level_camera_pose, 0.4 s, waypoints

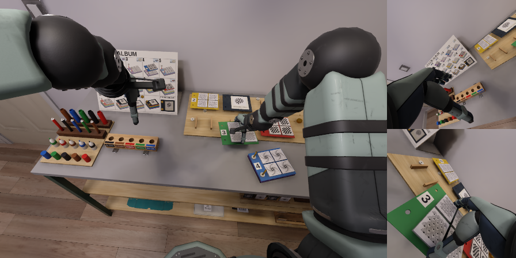R 196 576 460, 0 100 0, -6 0 100, 81, tips 14 -20 98, 17 95 101, 3 97 101, -13 110 92. L -148 304 323, 0 100 0, 21 0 -98, 81, tips 13 10 103, 18 -89 104, 3 -89 105, -11 -90 102. Base. Camera 1457, 0 77 63, 100 0 0
R549644365500600500494500600081t500500500i500500500m500500500r500500500 L463576331500600500521500402081t500500500i500500500m500500500r500500500 B500500500

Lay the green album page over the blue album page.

R569644350500600500486500599081t500509504i500494502m500495501
